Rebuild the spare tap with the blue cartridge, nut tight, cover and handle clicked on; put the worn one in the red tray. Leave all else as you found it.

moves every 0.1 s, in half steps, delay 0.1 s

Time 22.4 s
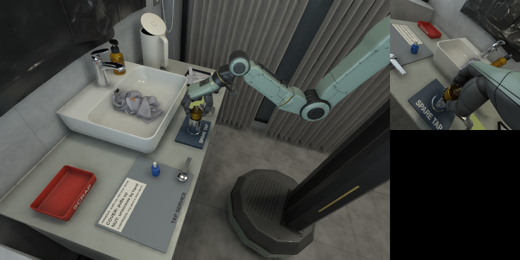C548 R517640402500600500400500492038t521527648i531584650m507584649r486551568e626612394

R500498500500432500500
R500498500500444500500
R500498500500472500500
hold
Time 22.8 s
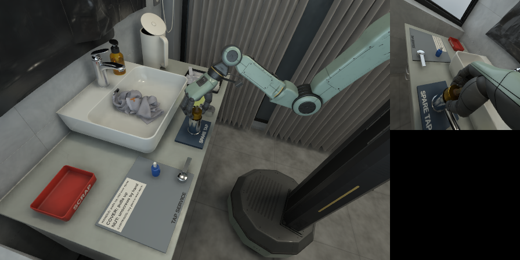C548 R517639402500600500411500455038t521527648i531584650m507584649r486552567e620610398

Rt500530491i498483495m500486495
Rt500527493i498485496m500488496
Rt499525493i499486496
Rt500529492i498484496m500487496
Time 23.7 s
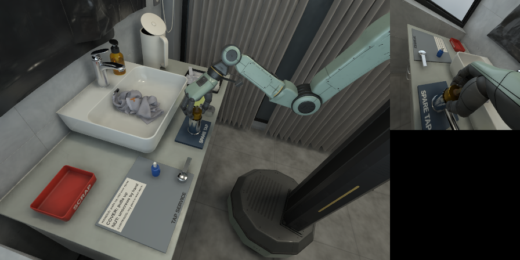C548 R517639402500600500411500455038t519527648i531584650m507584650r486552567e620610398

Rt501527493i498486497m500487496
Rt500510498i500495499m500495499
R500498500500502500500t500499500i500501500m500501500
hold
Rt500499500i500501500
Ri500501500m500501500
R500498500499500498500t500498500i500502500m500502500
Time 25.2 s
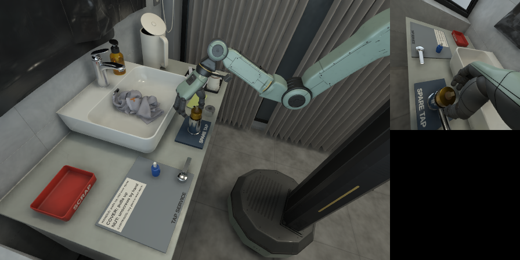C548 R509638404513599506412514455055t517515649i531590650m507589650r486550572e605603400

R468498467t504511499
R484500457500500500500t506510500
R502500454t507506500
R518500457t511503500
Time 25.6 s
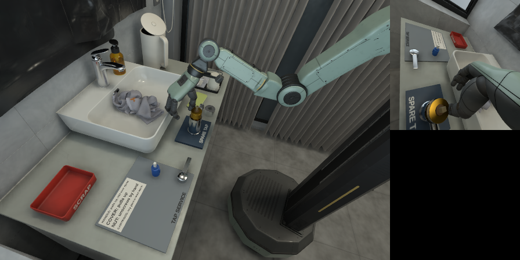C548 R503638398513599506412514455043t513528647i531590650m507589650r486550572e601601398

R535502468t511497501
R542504482t507493501
R545504500t504490502
R542502516t500489502
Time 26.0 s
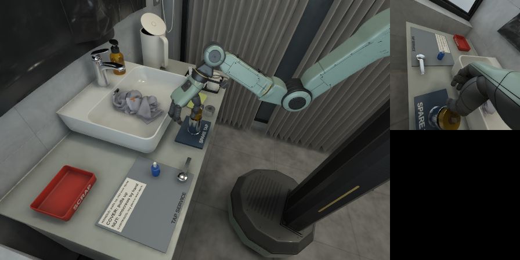C548 R509638392512599507412514455039t525531647i531590650m507589650r486550572e608605395

R531502531t497488502
R517502540t494490501
R501500542t492493500
R486500542t491497499
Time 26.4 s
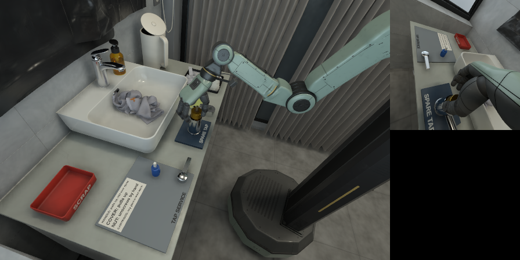C548 R515638398512599506412514455052t526518649i531590650m507589650r486550572e611606398

R471500530t493501499
R462500519t495505499
R460500500t497507499
R462500484t500508500
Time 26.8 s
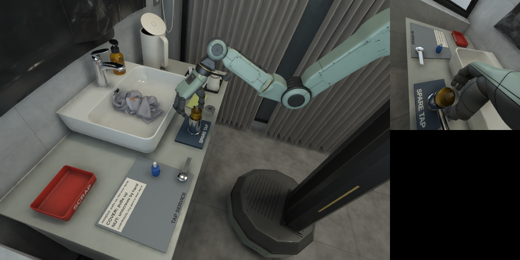C548 R509638404513599506412514455055t516515648i531590650m507589650r486550572e604603400

R472498470t502508500
R484498459t505509500
R502500454t508507500
R518502457t510504500
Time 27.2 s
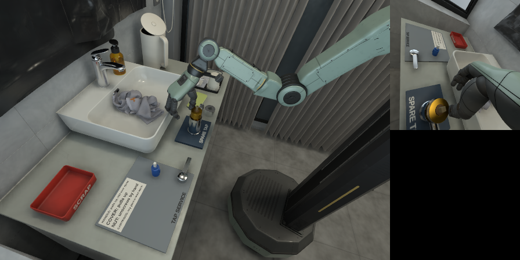C548 R503637398513599506412514455045t511525647i531590650m507589650r486550572e601601398

R535504468t512498501
R546504480t510493502
R547504499t506490502
R543504518t502488502
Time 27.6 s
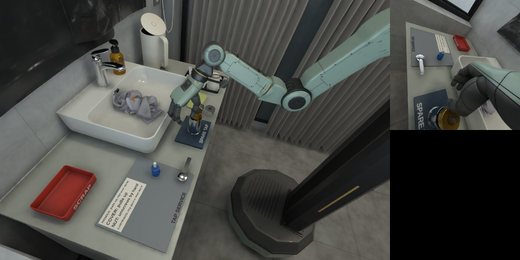C548 R510637392512599507412514455041t526529648i531590650m507589650r486550572e608605395

R533504530t498489501
R519502540t495490501
R502500544t493493501
R487500544t491497500
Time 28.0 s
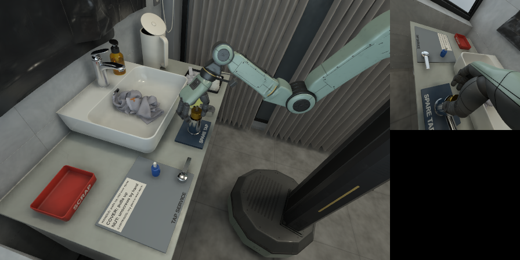C548 R515637398512599506412514455052t527518649i531590650m507589650r486550572e611606398

R473500531t491501500
R464500518t494504499
R459500498t497506499
R462500484t499507499
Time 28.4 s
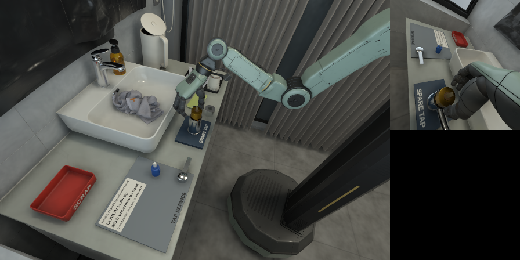C548 R509638404513599506412514455055t516515649i531590650m507589650r486550572e604603400

R472500470t502508499
R484498459t505509500
R502500454t508508500
R520502456t510504501
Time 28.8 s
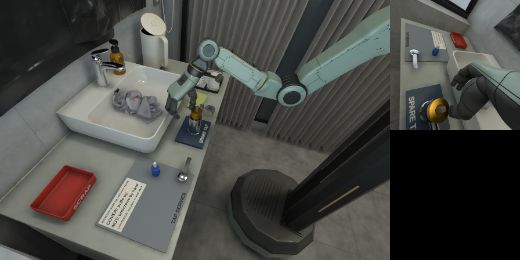C548 R503637398512599506412514455046t511524647i531590650m507589650r486550572e601601398

R536504465t512499501
R546504480t511494501
R548504501t507492501
R543504518t503490502
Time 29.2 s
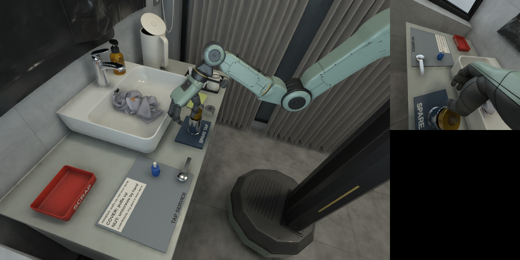C548 R509637392512599507412514455039t524531647i531590650m507589650r486550572e608605395

R534504532496500506500t498490501
R524506540494500513500t495491501
R518506542493500515500t492493500
R516506537490500514500t491497500
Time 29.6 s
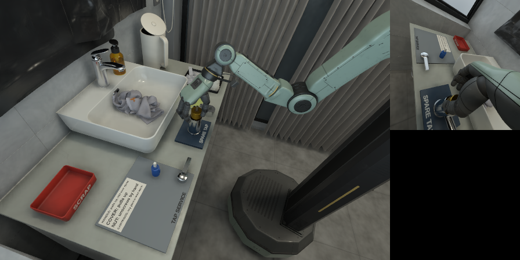C548 R515638398506600504411507455050t527520648i531590650m507589650r486550572e616608397

R510506522495500508500t492500500
R505502507t497503501r500499503
R502500499500500500500t500504501m501500500r500499505
Rt501504500i499499500r500499506
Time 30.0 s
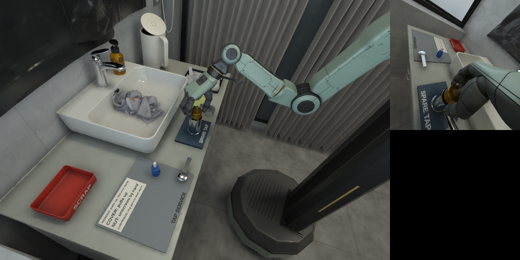C548 R517638402500600500411500455050t518520649i531590650m507589650r486549574e619609398

R501502502500504500500t501501500i499501500m501502500
R501502502500526500500r500500503
R502500499500552500500
R501498497500566500500
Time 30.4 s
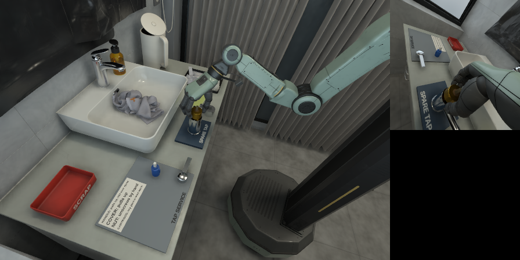C548 R517639402500600500405500468049t519522649i531590650m508591650r486549579e623611396

R501498497501568502500
R500500500503568501500
R498500501502568499500
R500500500500568500500
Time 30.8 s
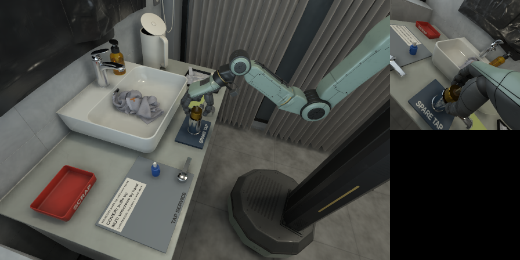C548 R517639402500600500402500520050t519522649i531591650m509591650r486549579e627612391

R499500498501566502500
R499498498502542499500
R500498500502514499500
hold
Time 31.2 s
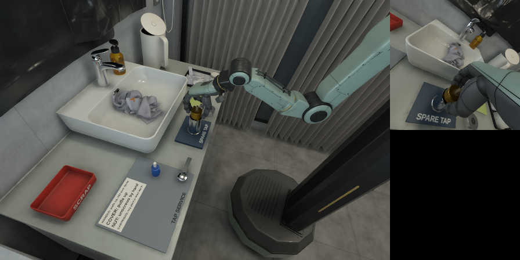C548 R517638402500600500417500556050t519522649i531591650m509591650r486549579e625612389

hold
hold
hold
R499502498
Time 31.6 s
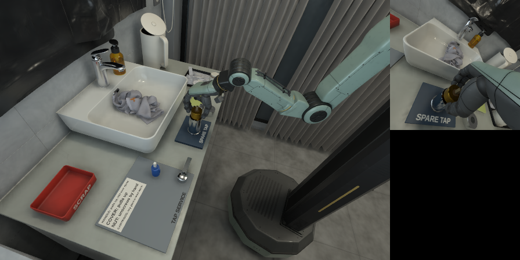C548 R517638402500600500417500556050t519522649i530591650m509591650r486549579e625612389

hold
hold
hold
Rt500504500i500495500m500496500
Rt500506500i500494500m500494500
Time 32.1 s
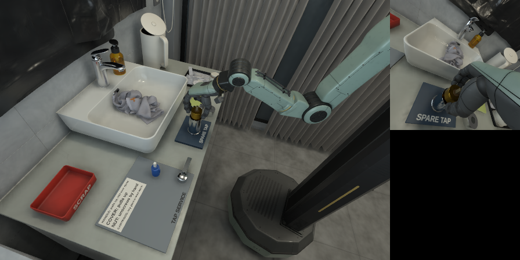C548 R517639402500600500417500556049t519522649i531591650m509591650r486549579e625612389

Ri500494500m500494500
Rt500500499m500494500
Rt500508498i500495498m500496498r500500499
Rt501519496i499490498m499492497r500500496
Rt502528493i499487496m499489495
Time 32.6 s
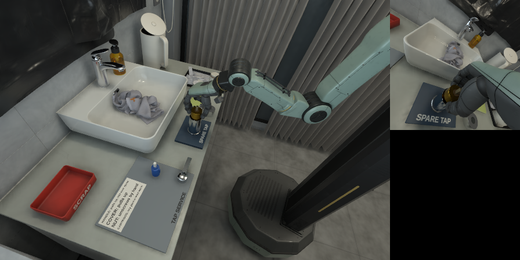C548 R517639402500600500417500556041t520525648i531585650m509585650r486549579e625612389

Ri499487497m499489496r500500496
R500500500500486500500m500488496r500500497
R500498500500458500500r500500497
R500498500500440500500i498487497r500501497
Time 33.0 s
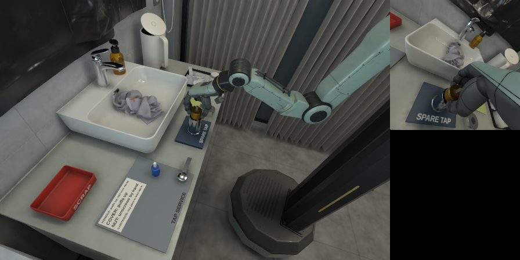C548 R517639402500600500412500548039t519527648i531584650m508585649r486549574e626612390

R500498500500434500500
R500498500498432501500r500501497
R500500500498432501500
R500498500500432500500r500501497
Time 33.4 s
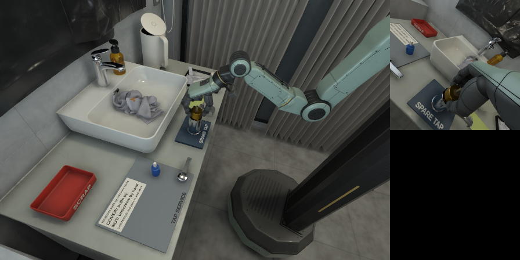C548 R517639402500600500400500498039t519527648i531584650m508585649r486550570e626612394

R500498500500430500500
R500500500500430500500
R500498500500430500500
R500498500499428498500
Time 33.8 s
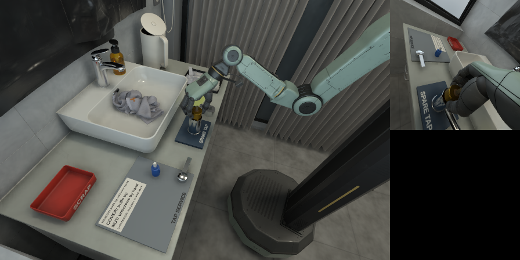C548 R517639402500600501415500447039t519527648i531584650m508585649r486551568e617608400

R500500500499428498500
R500498500500430500500
R500498500500430500500
R499500498499430498500
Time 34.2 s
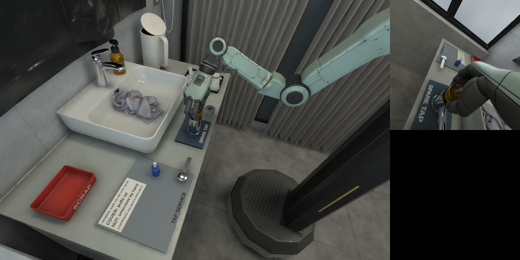C548 R517639402499600500456500410039t519527648i531584650m508585649r486551568e603601405

R499498498499430498500
R499498498500436500500
R499498498500462500500
hold
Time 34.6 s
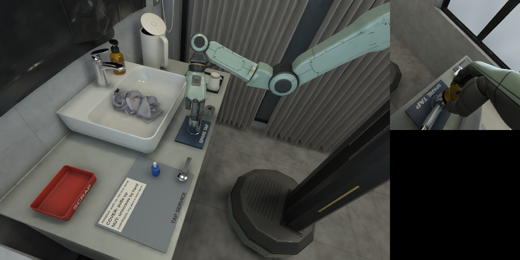C548 R517639402500600500503500400039t520527648i531584650m508585649r486551568e592593408

hold
Rt502519496i498491498m500492498
Rt500505499i500497499m500498499
Rt500499500i500501500m500501500
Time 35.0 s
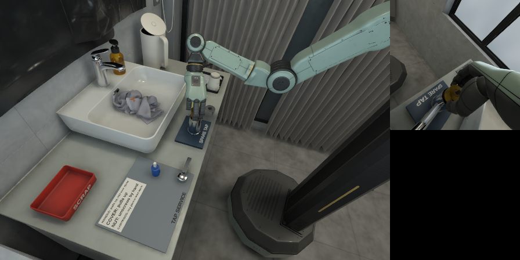C548 R517639402500600500505500400040t520526649i531585650m508585650r486551568e591593408

R500500500500502500500
R500500500i500501500m500501500
R500500500500506500500t500500499i500501500m500501500
R500500500500530500500t500498500i500504500m500503500
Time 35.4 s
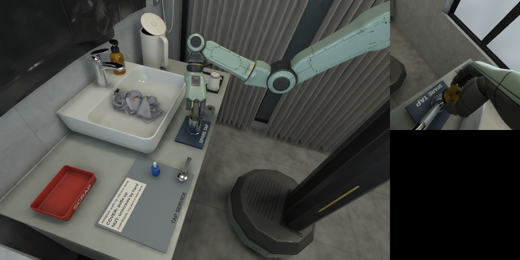C548 R517639402500600500503500400043t520524649i531586650m508587650r486551568e592593408

R502500499500556500500t500496500m500503500
R503500501500568500500
R503500501500570500500t500499500m500502500r500499504
R502500499500570500500i500501500r500499506
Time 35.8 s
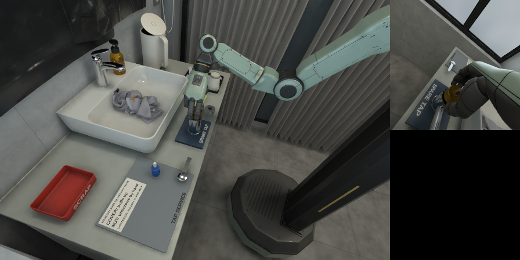C548 R517638402500600500456500410050t520521649i531590650m508590650r486551569e604602405

R499500498500570500500r500499506
R499502498501572502500r500499506
R500502500501570502500r500499505
R503500501500570500500r500499504
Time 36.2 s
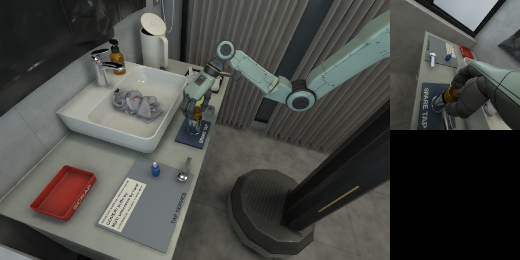C548 R517639402500600500415500447050t520521648i531590650m508591650r486549577e618609399

R502500499500570500500
R499502498503568501500r500500501
R499502498503568501500r500500501
R500500500502568499500
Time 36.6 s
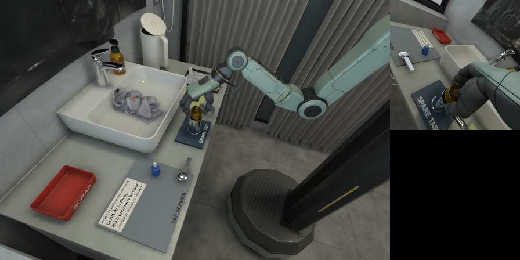C548 R517639402500600500400500498050t520521648i531590650m508591650r486549579e626612394

R500500500502566499500
R500500500500566500500
R500502500500566500500
R499502498502548499500
